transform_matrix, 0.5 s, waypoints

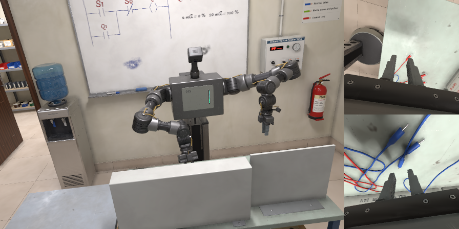R 507 -124 59, 48 11 -87, -22 97 0, 28. L 400 360 212, 0 0 -100, 100 0 0, 24. Base. Camera 1724 -261 960, -92 4 -39, 8 99 -9
right matrix: -0.850 -0.225 0.476 0.507 -0.196 0.974 0.109 -0.124 -0.488 0.000 -0.873 0.059; gripper: 0.028
left matrix: -0.001 1.000 -0.003 0.400 1.000 0.001 0.000 0.360 0.000 -0.003 -1.000 0.212; gripper: 0.024
base: 0.000 0.000 0.000

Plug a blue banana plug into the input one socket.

right matrix: -0.899 -0.181 0.399 0.523 -0.164 0.983 0.077 -0.120 -0.406 0.004 -0.914 0.022; gripper: 0.025
left matrix: -0.001 1.000 -0.003 0.400 1.000 0.001 -0.001 0.360 -0.001 -0.003 -1.000 0.212
